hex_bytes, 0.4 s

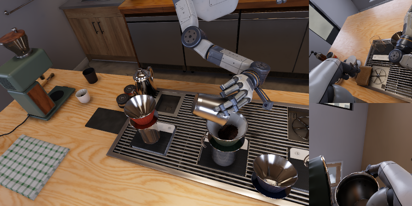R 79 437 388, -93 18 -32, 13 -66 -74, 63, tips 15 8 124, 24 86 126, 6 87 125, -10 43 56, -22 42 51. L 297 284 699, 0 100 0, -38 0 92, 96, tips 15 12 123, 21 -106 124, 4 -106 125, -13 -107 122, -28 -104 102. Camera 702, -14 69 71, 98 20 0

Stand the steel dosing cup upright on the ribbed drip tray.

74C7167949CFA7EA1F7EB800800800800800800800800800800800800800800800800800800800800800000800800800800800800800800800800800800800800800
